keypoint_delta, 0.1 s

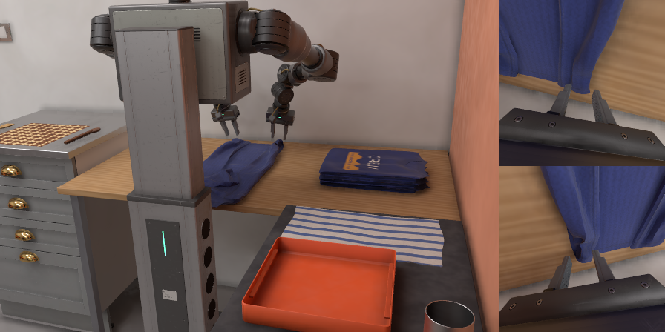R 103 565 1997, -6 94 34, -97 -14 21, 40. L -96 566 2077, 25 94 24, -90 14 41, 39. Base. Camera 628, -1 33 94, 100 4 0

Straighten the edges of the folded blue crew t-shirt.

R508479492495502500493504487 L490479496501501497496503485 B500500500
